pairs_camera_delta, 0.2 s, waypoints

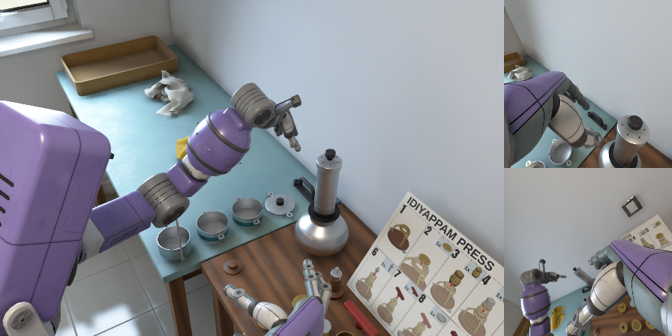R 27 156 669, -36 -38 85, 93 -20 30, 96, tips 15 -12 123, 21 106 124, 4 106 125, -13 107 122. L 104 -71 1163, 48 66 58, 3 64 -76, 27, tips 15 -18 125, 15 -76 126, 7 -44 74, -10 -41 66. Camera 1855, -1 -78 -63

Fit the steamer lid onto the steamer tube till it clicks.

R: position x=+0 y=+0 z=+0 | L: position x=-3 y=+0 z=+1 rotation rx=-0.1 ry=-0.1 rz=+0.2 grip=+1 thumb thumb_x=+0 thumb_y=+0 thumb_z=+0 index index_x=+0 index_y=-1 index_z=+0 middle middle_x=+0 middle_y=+0 middle_z=-1 ring ring_x=+0 ring_y=+0 ring_z=+0
